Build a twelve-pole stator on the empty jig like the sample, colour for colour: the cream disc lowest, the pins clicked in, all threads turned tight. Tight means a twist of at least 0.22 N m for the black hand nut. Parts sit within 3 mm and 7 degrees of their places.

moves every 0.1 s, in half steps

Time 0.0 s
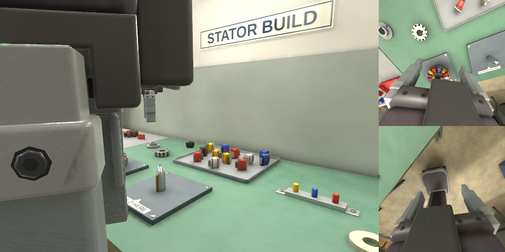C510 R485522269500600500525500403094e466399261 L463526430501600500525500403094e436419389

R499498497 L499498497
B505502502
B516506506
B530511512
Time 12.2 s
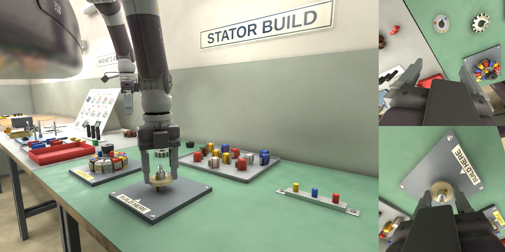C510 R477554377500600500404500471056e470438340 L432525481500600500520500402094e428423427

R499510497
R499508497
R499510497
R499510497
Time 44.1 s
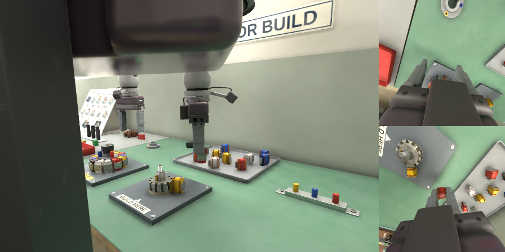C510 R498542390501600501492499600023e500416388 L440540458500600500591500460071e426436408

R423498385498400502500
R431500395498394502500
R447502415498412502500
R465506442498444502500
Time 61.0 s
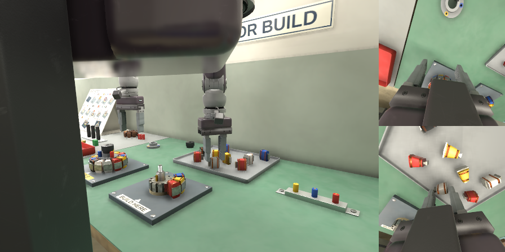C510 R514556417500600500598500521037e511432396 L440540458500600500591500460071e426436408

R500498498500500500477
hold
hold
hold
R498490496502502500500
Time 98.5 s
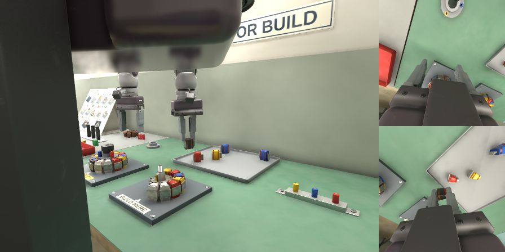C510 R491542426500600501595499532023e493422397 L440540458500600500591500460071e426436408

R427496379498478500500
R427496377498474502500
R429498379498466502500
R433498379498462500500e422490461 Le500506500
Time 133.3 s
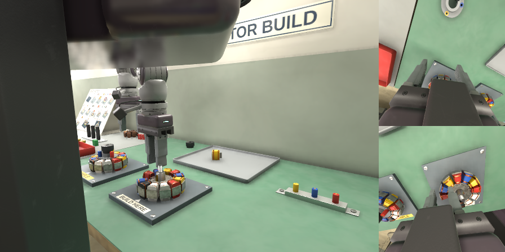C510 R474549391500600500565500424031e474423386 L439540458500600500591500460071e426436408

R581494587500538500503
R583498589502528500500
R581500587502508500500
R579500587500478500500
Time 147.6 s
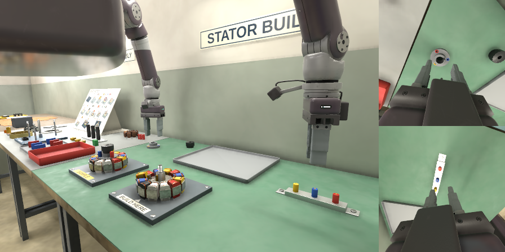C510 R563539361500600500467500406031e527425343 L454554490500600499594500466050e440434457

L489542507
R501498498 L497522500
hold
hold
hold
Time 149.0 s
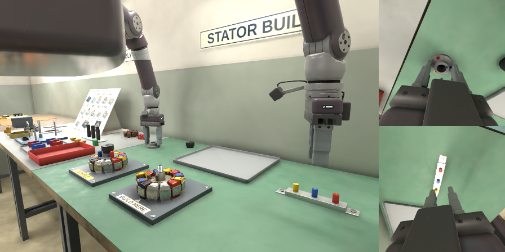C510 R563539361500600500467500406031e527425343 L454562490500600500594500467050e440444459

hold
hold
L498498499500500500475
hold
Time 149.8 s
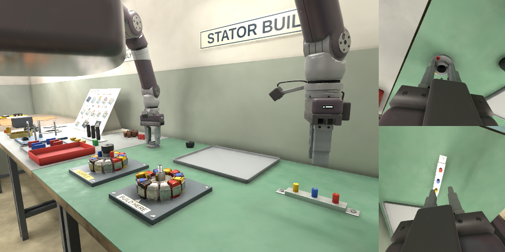C510 R563539361500600500467500406031e527425343 L454561490500600500594500467034e440443459

L500432497500502500500
L500410487500514500500
L503408477500526500500
L507428462498532499500
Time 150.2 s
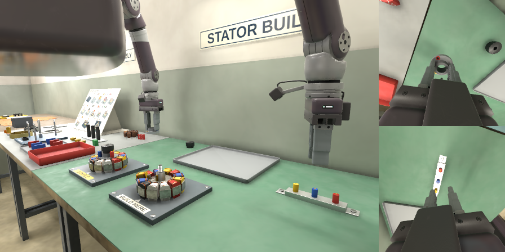C510 R563539361500600500467500406031e527425343 L454543487500600501590500456034e440427456

L511454445497538500500
L516478421499550502500
L520492401500562500500
L522498385498572499500
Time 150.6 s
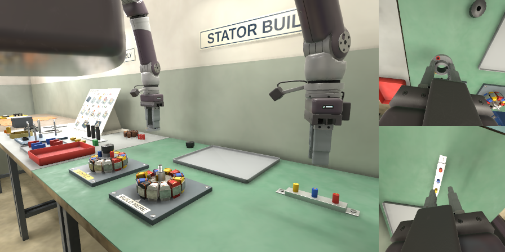C510 R563539361500600500467500406031e527425343 L458539470500600501565501424034e443418448

L524498376498576499500
L525498375498570499500
L525498375497562500500
Re508498503 L523498373499554502500e539492421
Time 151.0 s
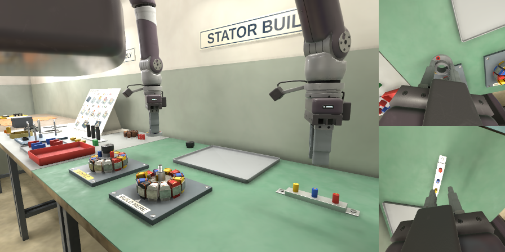C510 R563539361500600500467500406031e527425343 L464539444500600500522500402034e453413436

Re509498505 L525498372500552500500e528498403
L526498370500556500500
L524500369499566502500
L524500369498584499500
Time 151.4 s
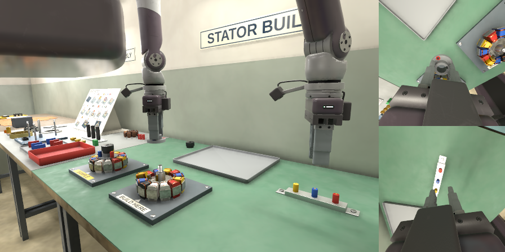C510 R563539361500600500467500406031e528425343 L470539416500600500477500403034e458413414

L524502369498600499500
L520502371498608499500
L519502375498606499500
L517504381498590499500
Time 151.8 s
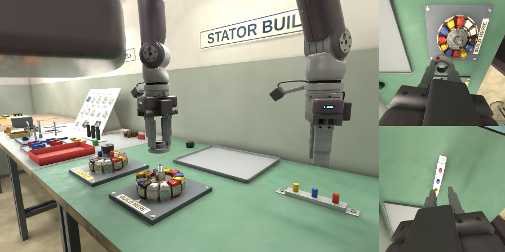C510 R563539361500600500467500406031e528425344 L475539389500600501416501445034e463413392

L516506396497568500500
L511512425497542500500
L503522457498522499500
L499530482
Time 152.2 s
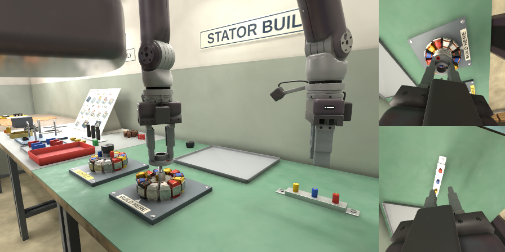C510 R564539360500600500467500406031e528425344 L478542375500600500404500471034e468415378

L498530496
L497518500500500500500
hold
hold
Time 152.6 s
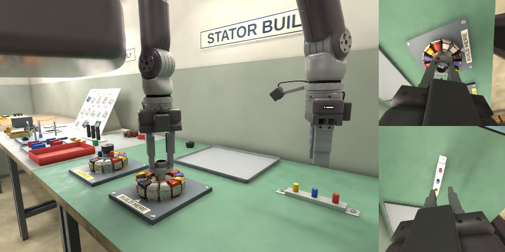C510 R563539360500600500467500406031e528425343 L478546375500600500404500471034e468419377

hold
hold
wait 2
L496500502
hold
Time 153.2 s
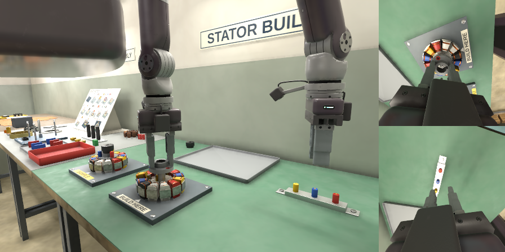C510 R563539360500600500467500406031e528425343 L478546375500600500404500471034e468419377

hold
hold
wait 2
L497500500499500502500
L496502499
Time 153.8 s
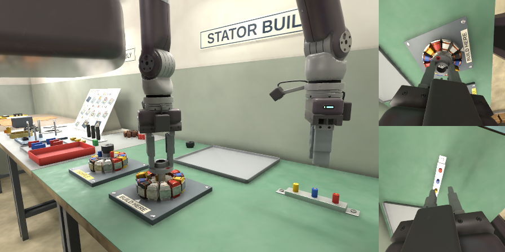C510 R563539360500600500467500406031e528425343 L477546375499600500404499471034e469419377

L496506499
L496508499
L494510501
L496510502
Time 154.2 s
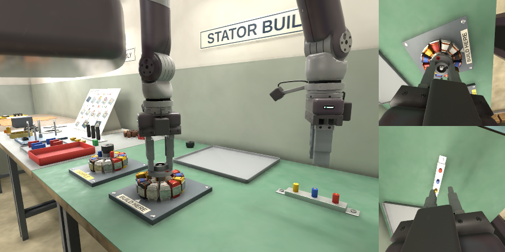C510 R563539360500600500467500406031e528425343 L477548375499600500404499471034e470421377

L497510500
L497510500
L498510499
L497510500
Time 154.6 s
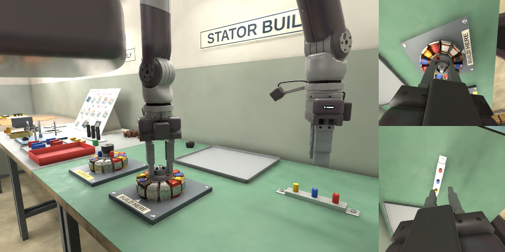C510 R563539360500600500467500406031e528425343 L477551375499600500404499471034e470424377

L497510500
L497508500
L497506500
hold
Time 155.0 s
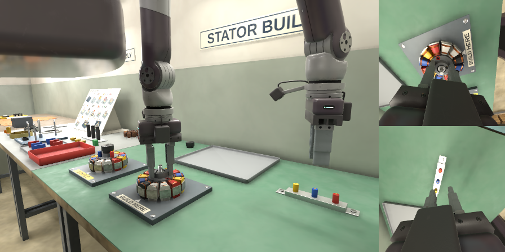C510 R563539360500600500467500406031e528425343 L477552375499600500404499471034e469425377

L497500500498500499500
hold
hold
R516494492500504500500 L497500500500500500512
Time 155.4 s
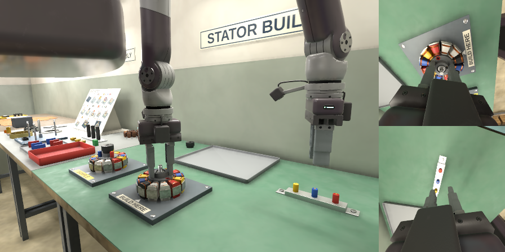C510 R564539360500600500467500406031e528425343 L477552375500600499404500471034e470425377

R534494486500506500500 L499498502
R541504484500506500500 L498482506500498500500
R537520486500504500495 L499466514500494500500
R527548488500498500500 L501458534500484500500
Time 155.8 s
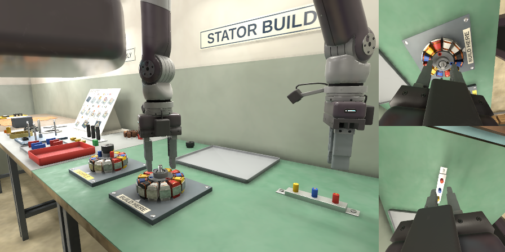C510 R572542357499600500464500407026e532430341 L477548377500600499405500468046e470422379

R517570491 L506456561500474500500
R508566496500496497500 L508464590502462501500
R500546500 L510474613502452501500
R496520502 L513482622502442501500
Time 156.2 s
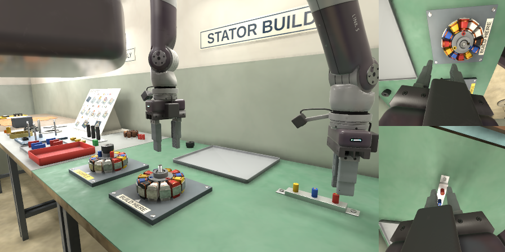C510 R574554356500600500466500406026e534443340 L480541397500600499419499441046e472414394

R497504500 L513490622502434501500
L513496612502424501500
L513498600503414500500
L515496591503412500500
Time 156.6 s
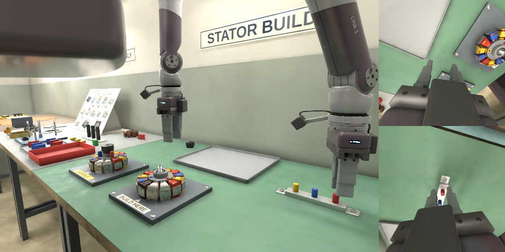C510 R574554356500600500466500406026e534443340 L482541418500600499457499410046e475414415

L515496588502414501500
L513498590500412500500
L513500600500404500500
L510500610502398501500
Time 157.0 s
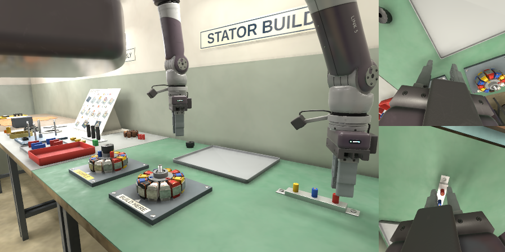C510 R574554356500600500466500406026e534443340 L486540440500600499531499405046e470415428

L512500617502396501500
L512500614503400500500
L511500608503406500500
R498498499 L508498596502422501500
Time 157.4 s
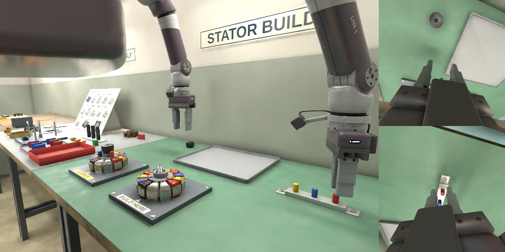C510 R574554356500600500466500406026e534443340 L488540464500600499586499449046e465421441

L507498569502452501500
L503500541503480500500
L501500518
hold
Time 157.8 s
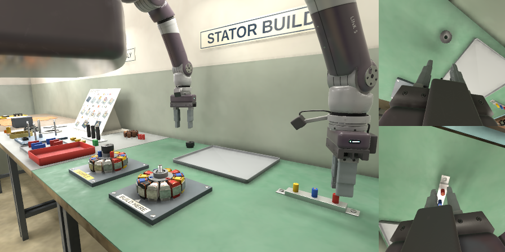C510 R574554356500600500466500406026e534443340 L489540472500600499593500462046e463424445

hold
hold
hold
L500498497
L501498496
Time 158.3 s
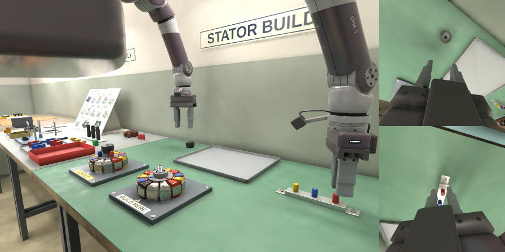C510 R574554356500600500466500406026e534443340 L489540472500600500592500462046e463424445

hold
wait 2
R498500499
R498504499
R498508499
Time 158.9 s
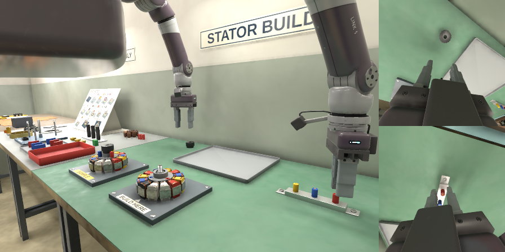C510 R574555356500600500466500406026e534444340 L490540472500600500592500462046e463424445

R498510499
R498510499
R498508499
R498508499
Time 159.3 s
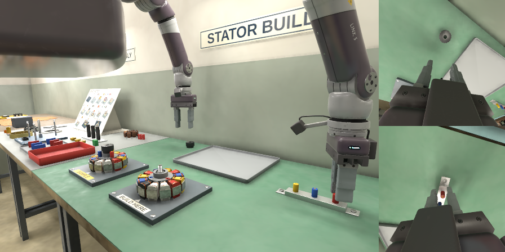C510 R574557356500600500466500406026e534446340 L490540472500600500592500462046e463424445

R501510498
hold
R498502499
hold
hold
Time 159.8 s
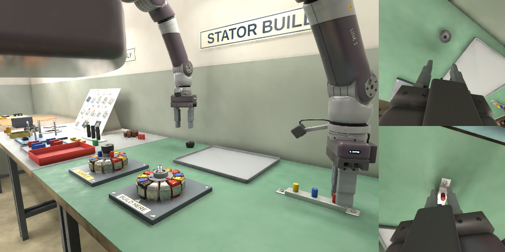C510 R575559356500600500466500406026e534448340 L490540472500600500592500462046e463424445

hold
R498498499502500501474
hold
hold
hold
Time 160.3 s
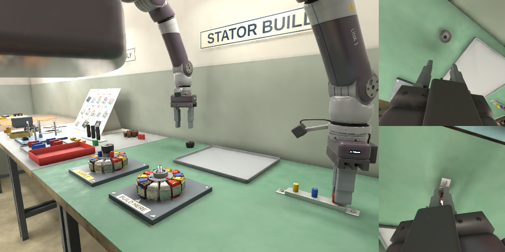C510 R575559356500600500466500406011e534448340 L490540472500600500592500462046e463424445

R498484499
R498460499
R487446500500502500500
R466448504500508500500
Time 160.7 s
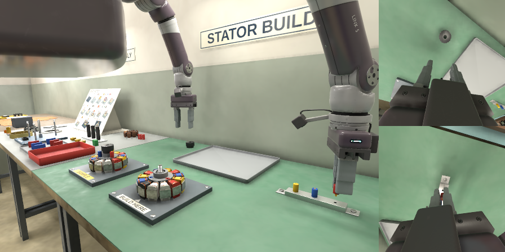C510 R574553356500600501465501406011e534441340 L490540472500600500592500462046e463424445

R434458509499522502500
R396472515499542502500
R373482519500556500500
R363490519500560500500
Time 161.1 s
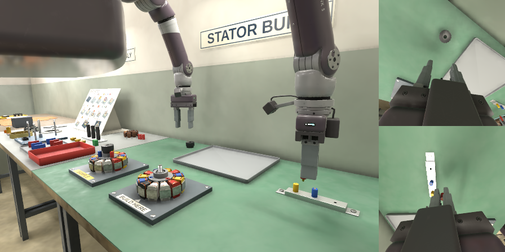C510 R555546360501600500441501419011e527427345 L490540472500600499592500462046e463424445

R360496519500552503500
R361498521500538503500
R363498519500514503500
R367498517500486503500
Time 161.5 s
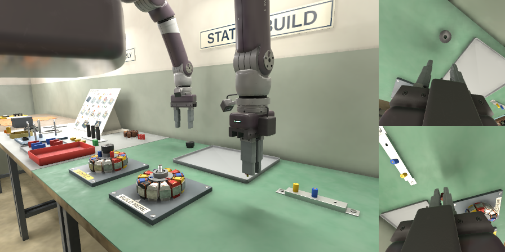C510 R529546364501600500422500438011e514421355 L490540472500600499592500462046e463424445

R368498516500472500500
R371498515500476500500
R378498519
R388500516502504501500
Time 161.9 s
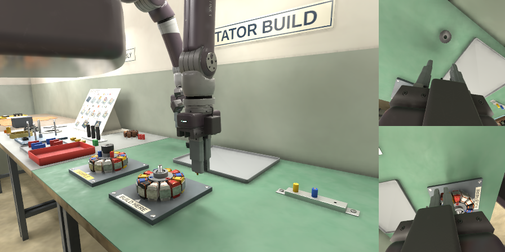C510 R498546368501600500432500427011e496420366 L489541472500600499592500462046e463424445

R409500512
R437500509500498503500
R463500504500492503500
hold
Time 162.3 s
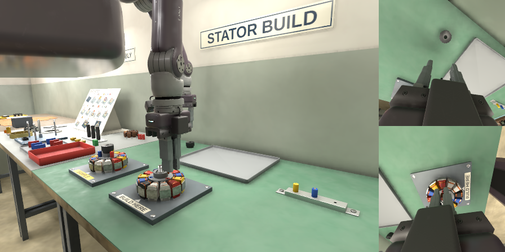C510 R484546371501600500432500427011e483420371 L489541472500600499592500462046e463424445

R497500498
hold
hold
hold
hold
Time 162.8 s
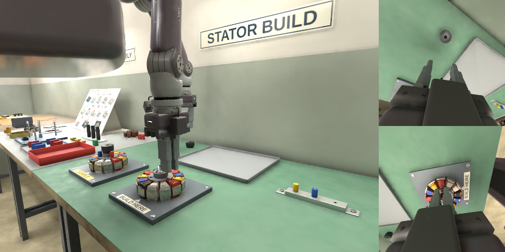C510 R483546371500600500432500426011e483420371 L490541472500600499592500462046e463424445

hold
R498498499
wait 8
R501498496
hold
hold
R500500497
hold
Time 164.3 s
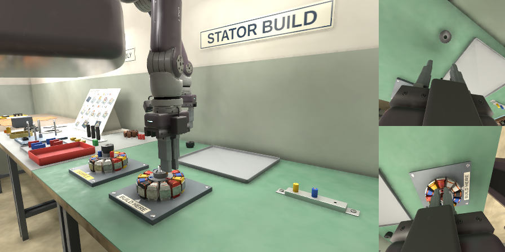C510 R483546371500600500432500426011e483420371 L490541472500600499592500462046e463424445

hold
R501502498
R502506497
R502510497
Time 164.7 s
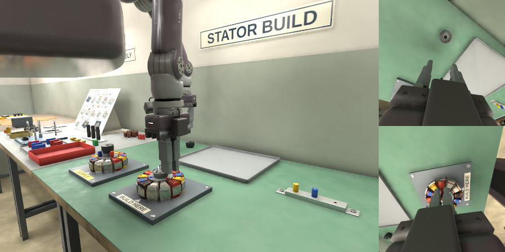C510 R484547371500600500432500426011e483421371 L489541472500600499592500462046e463424445

R501510498
R500510497
R498510496
R498510496
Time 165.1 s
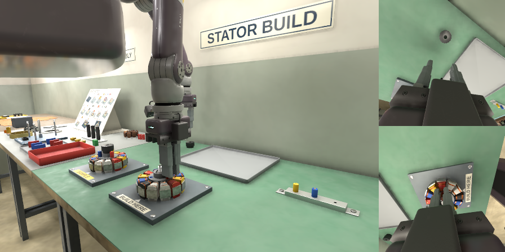C510 R484549371500600500432500426011e484423372 L489540472500600499592500462046e463424445

R500512497
R500516497
R500520497
R500522497
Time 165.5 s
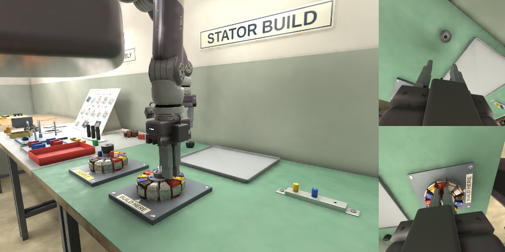C510 R484550371500600500432500426011e484424372 L489540472500600500592500462046e463424445

R500522497
hold
hold
R500508497
R500500497
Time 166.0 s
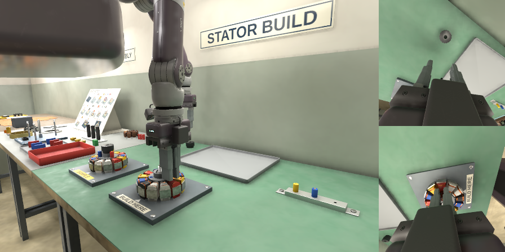C510 R484551371500600500432500426011e484425372 L489541472500600499592500462046e463425445

hold
R500500497500500500510
R500500497500500500508
hold
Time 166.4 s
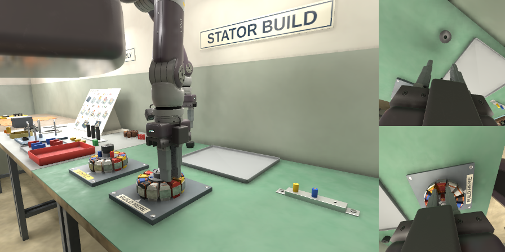C510 R484551371500600500432500426020e484425372 L490541472500600499592500462046e463424445

R500498497
R500492497
R500464497
R501434498
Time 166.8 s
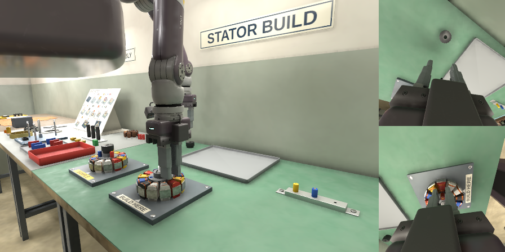C510 R484548371500600500432500426019e484422371 L490541472500600499592500462046e463424445

R514428498501506498500
R534438499500514500500
R571460500498528499500e554462474 Le498502499
R600480500498536499503
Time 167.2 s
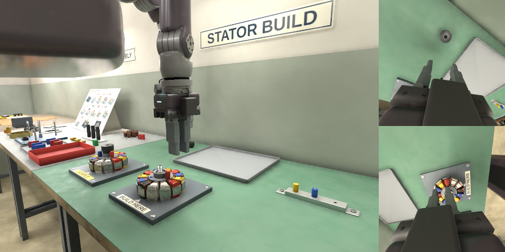C510 R492535371500600500425500434019e489409365 L489540472500600499592499462046e463425445

R587494500498524499500
R560498499
R542500495498498499500
R539500495
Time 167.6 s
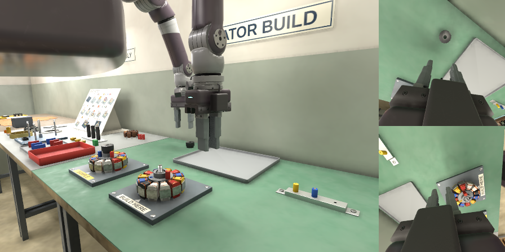C510 R507534371500600500419500442022e502408364 L490541472500600499592500462046e463424445

R542500498501498498500
R541502497501496498500
R535502497500488500500
R532500498500480500500
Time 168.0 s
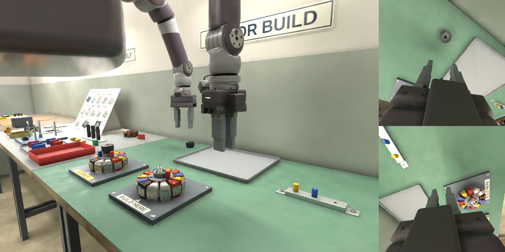C510 R516535371499600500421500438022e509409363 L490541472500600499592500462046e463424445

R534500499498478499500
R532500498498480499500
R534500499500480497500
R534498499501478498500
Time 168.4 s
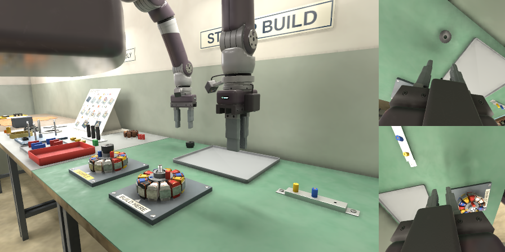C510 R523535371500600499432500427022e513410361 L490541472500600499592500462046e463424445

R544498499500472500503
R577500499500452500500
R605502499500432500500
R610500500500426500500
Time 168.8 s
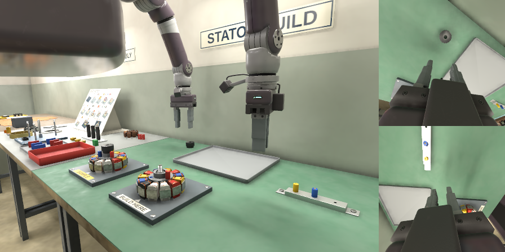C510 R539535371500600500461500408025e520413356 L489540472500600499592500462046e463424445

R600506500501430498500
R577522499501438498500
R557542499500440497500
R538566500500434497500
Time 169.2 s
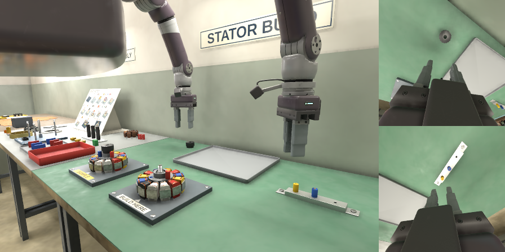C510 R556539371500600500508500400025e527423352 L490540472500600500592500462046e463424445

R524580499501434498500
R510568497500456500500
R501546498498482499500
R497522500500496497500
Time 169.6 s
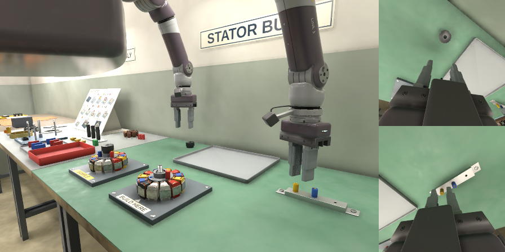C510 R560553371499600499540500408025e530437353 L490541472500600500592500462046e463424445

hold
hold
hold
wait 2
R498504499
